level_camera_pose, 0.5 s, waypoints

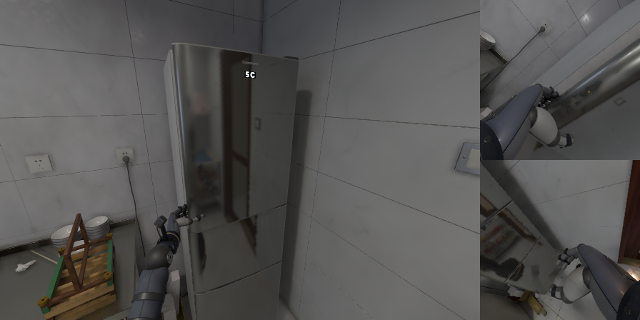R 237 618 236, -66 52 54, 71 21 67, 40, tips 15 20 124, 24 75 125, 6 74 125, -10 40 66, -22 39 59. L -179 408 633, 66 0 75, 75 1 -66, 75, tips 15 -2 124, 21 -92 126, 4 -92 125, -13 -92 121, -27 -92 108. Base. Head 13 17. Camera 755, 0 30 96, 100 0 0
R559655309434552554571521567040t500500500i500500500m500500500r500500500l500500500 L455602408566500575575501434075t500500500i500500500m500500500r500500500l500500500 B500500500 E500500

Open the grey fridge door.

R560655309434552554571521567040m499500500 L470602387569500573573500431073i500502500m499502500l499498499 B499500500
